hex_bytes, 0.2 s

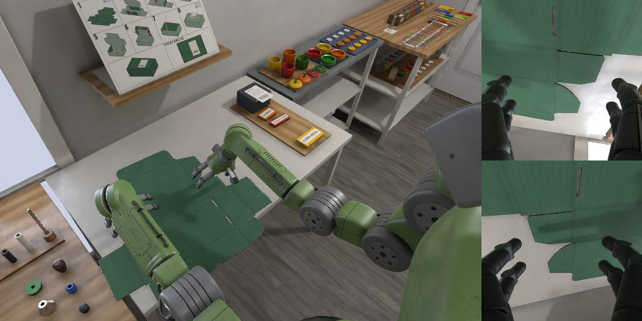R -80 836 723, -36 90 24, -78 -15 -60, 105, tips 18 -60 147, 18 61 146, -18 61 146, -18 -61 146. L -312 836 548, -14 90 41, -78 15 -60, 126, tips 18 74 147, 18 -73 147, -18 -73 147, -18 73 147. Base. Camera 1703, 2 72 69, 100 -3 0

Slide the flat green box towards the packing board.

85C7DD8CC8008008002A580080080080080080080080080080080080085A8228D1800800800000800800800800800800800800800800800800800800800
